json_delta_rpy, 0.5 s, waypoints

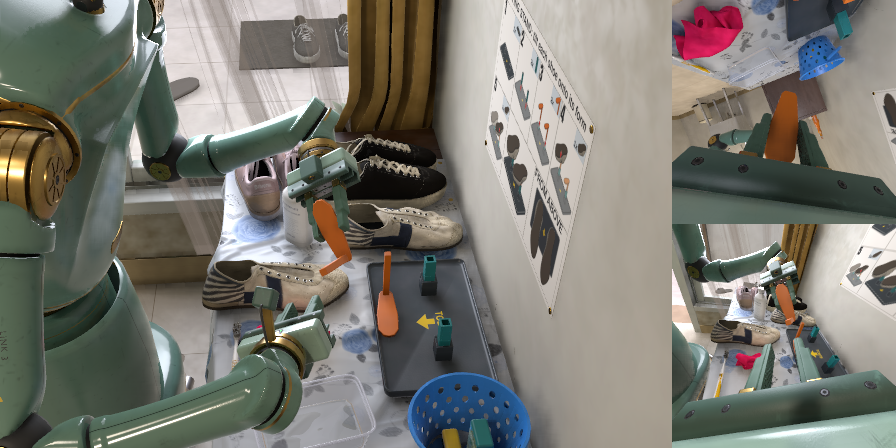R 481 -172 223, 12 95 -29, 90 2 43, 28. L 501 33 199, 21 -92 -33, 84 0 54, 35. Base. Camera 587 -969 1028, -6 77 -63, 100 8 0

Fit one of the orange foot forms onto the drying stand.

{"right": {"position": {"x": 0.4, "y": -25.8, "z": -0.3}, "rotation": {"roll": 0.0, "pitch": 0.0, "yaw": 0.2}}, "left": {"position": {"x": 36.9, "y": -26.0, "z": 2.4}, "rotation": {"roll": 21.8, "pitch": -25.8, "yaw": -0.2}, "grip": 0.00}, "base": {"forward": 0.0, "left": -0.1, "turn_left": 0.0}}
